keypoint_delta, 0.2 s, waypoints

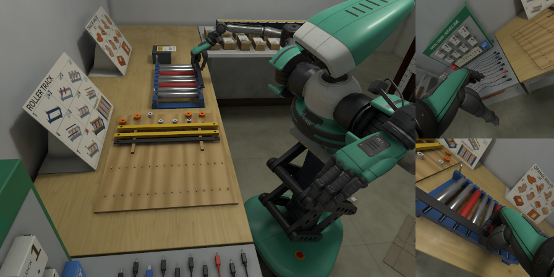R -23 602 1337, 0 100 -2, -99 -1 -11, 6, tips 15 32 124, 15 62 125, 7 45 62, -10 43 56, -22 42 51. L 275 408 371, 0 100 0, 96 0 28, 96, tips 15 12 123, 21 -106 124, 4 -106 125, -13 -107 122, -28 -104 102. Base. Camera 710, 3 62 78, 100 -4 0

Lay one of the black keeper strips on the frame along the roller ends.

R500502498493500502506500504t501513496i502487496m500500500r500499500l501499500 L500500500 B500500500
